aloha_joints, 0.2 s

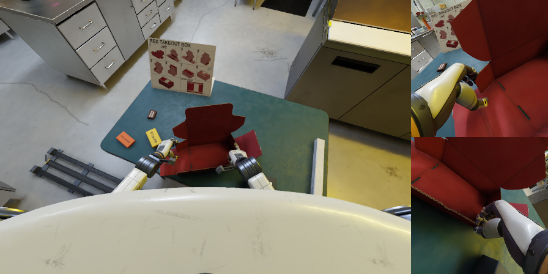R joints -17 13 -23 109 -7 -59 23, 356 -133 810, -11 -2 -99, 99 11 -11, 0, tips 16 39 125, 22 51 119, 4 53 118, -18 150 91, -31 110 98. L joints -11 24 -25 93 11 -21 36, 440 150 795, 18 -38 -91, -98 -1 -19, 47, tips 15 -16 124, 21 -77 126, 4 -78 126, -13 -79 122, -28 -80 109. Torso joints 870. Base. Head 0 62. Camera 113 0 1563, 47 0 -88, 0 -100 0
[-0.188, 0.420, -0.431, 1.620, 0.186, -0.369, 0.634, 0.48, 0.015, -0.016, 0.124, 0.021, -0.077, 0.126, 0.004, -0.078, 0.126, -0.013, -0.079, 0.122, -0.028, -0.080, 0.109, -0.301, 0.226, -0.405, 1.899, -0.128, -1.033, 0.400, 0.00, 0.016, 0.039, 0.125, 0.022, 0.051, 0.119, 0.004, 0.053, 0.118, -0.018, 0.150, 0.091, -0.031, 0.110, 0.098, 0.870, 0.000, 0.000, 0.000, -0.001, 1.082]

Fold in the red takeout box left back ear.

[-0.212, 0.409, -0.422, 1.640, 0.169, -0.373, 0.632, 0.48, 0.015, -0.016, 0.124, 0.022, -0.075, 0.125, 0.004, -0.078, 0.126, -0.013, -0.079, 0.122, -0.028, -0.080, 0.109, -0.330, 0.230, -0.401, 1.898, -0.161, -0.955, 0.419, 0.00, 0.017, 0.057, 0.119, 0.021, 0.046, 0.116, 0.004, 0.048, 0.116, -0.018, 0.151, 0.091, -0.032, 0.112, 0.098, 0.870, 0.000, 0.000, 0.000, -0.001, 1.082]
